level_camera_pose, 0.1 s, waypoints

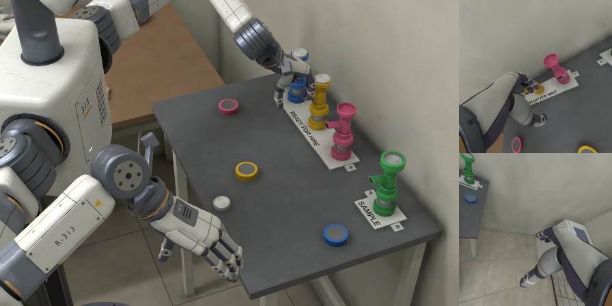R -58 867 732, 0 100 0, 99 0 -14, 96, tips 15 -12 123, 21 106 124, 4 106 125, -13 107 122, -28 104 102. L 145 1016 1361, 0 100 0, -86 0 -51, 61, tips 15 -9 124, 24 -85 125, 6 -85 125, -10 -40 66, -21 -39 60. Base. Camera 1186, -1 66 75, 100 1 0
R485717433500600500599500486096t500500500i500500500m500500500r500500500l500500500 L536754590500600500414500449061t500500500i500500500m500500500r500500500l500500500 B500500500

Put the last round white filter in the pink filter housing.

R486717433 L516766568500600500410500543062m500501499
